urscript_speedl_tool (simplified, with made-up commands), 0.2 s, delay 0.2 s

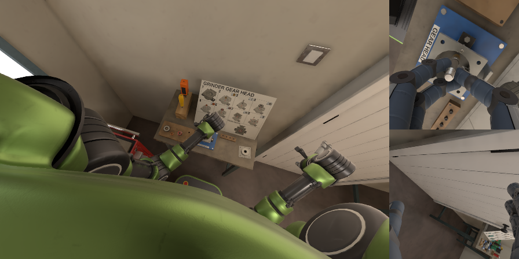R 544 676 171, 59 64 48, 50 -77 41, 126, tips 0 -75 146, 12 74 147, -12 74 147. L 70 843 349, -8 99 -14, -9 13 99, 0, tips 0 7 143, 12 -12 147, -12 4 141. Base. Head 20 66. Camera 918, 0 91 41, 100 0 0

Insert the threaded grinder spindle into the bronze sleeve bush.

right: speedl(in_tool([0.000, 0.000, 0.000, 0.00, 0.00, 0.00]), a=5)
right: rq_move(0)
right: set_thumb([0.000, 0.000, 0.000])
right: set_index([0.000, 0.000, 0.000])
right: set_middle([0.000, 0.000, 0.000])
left: speedl(in_tool([-0.008, -0.003, 0.003, 0.00, 0.00, 0.00]), a=5)
left: rq_move(255)
left: set_thumb([0.000, 0.000, 0.000])
left: set_index([0.000, 0.000, 0.000])
left: set_middle([0.000, 0.000, 0.000])
set_base([0.000, 0.000, 0.00])
set_head([0.00, 0.00])
